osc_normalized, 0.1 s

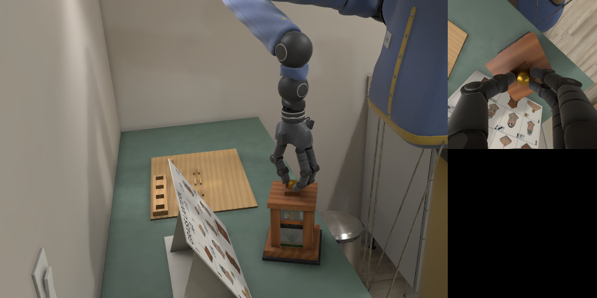R 475 154 221, 0 1 -100, -62 78 1, 28, tips 0 -26 176, 15 25 178, -15 24 178. Base. Camera 707 1293 850, -4 -91 -41, -100 7 -6

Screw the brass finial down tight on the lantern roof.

[0.000, 0.002, -0.001, -0.006, -0.002, 0.293, 0.64, 0.000, 0.000, 0.000, 0.000, 0.000, 0.000, 0.000, 0.000, 0.000, 0.000, 0.000, 0.000]
